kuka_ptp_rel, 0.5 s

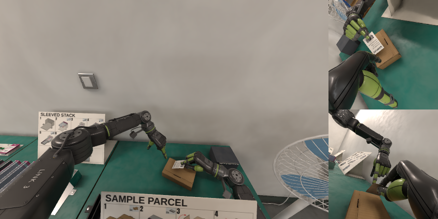R joints 6 19 -5 94 109 -58 -69, 462 -89 98, 24 81 -53, 40 41 82, 0, tips 16 40 124, 17 50 125, 7 45 62, -10 43 56, -22 42 51. L joints 83 16 -95 56 120 -75 -84, 534 52 90, 5 9 -99, 44 89 10, 72, tips 15 12 123, 15 -106 123, 6 -43 74, -10 -40 66, -21 -39 60. Torso joints 427. Base. Camera 114 2 620, 86 2 -51, 2 -100 0

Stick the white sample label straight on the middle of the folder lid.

R: PTP_REL {A1 -0.32, A2 -1.41, A3 0.48, A4 -4.03, A5 1.10, A6 -1.82, A7 -5.00}
L: PTP_REL {A1 -1.40, A2 -2.94, A3 0.04, A4 4.13, A5 -2.65, A6 4.15, A7 6.23}
L: GRIP(71.7)
